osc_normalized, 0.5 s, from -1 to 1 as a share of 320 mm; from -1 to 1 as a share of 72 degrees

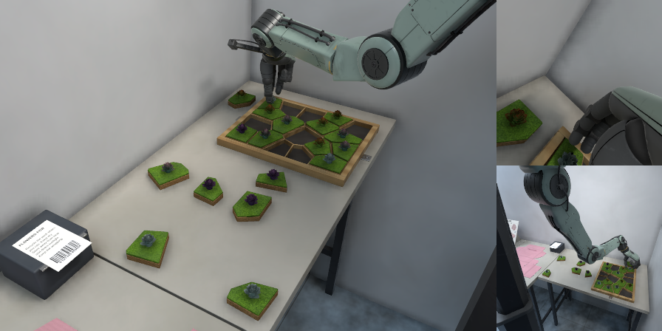R 715 74 62, 0 0 -100, 73 -68 0, 37, tips 18 27 149, 31 83 150, 8 84 150, -14 50 71. Base. Camera -337 622 671, 73 -33 -59, -40 -92 2

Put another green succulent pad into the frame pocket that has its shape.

[0.138, 0.109, 0.061, 0.001, 0.003, 0.179, 0.37, 0.000, 0.003, 0.000, 0.000, 0.000, 0.000, 0.000, 0.000, 0.000, 0.003, -0.002, 0.022, 0.000, 0.000, 0.000]
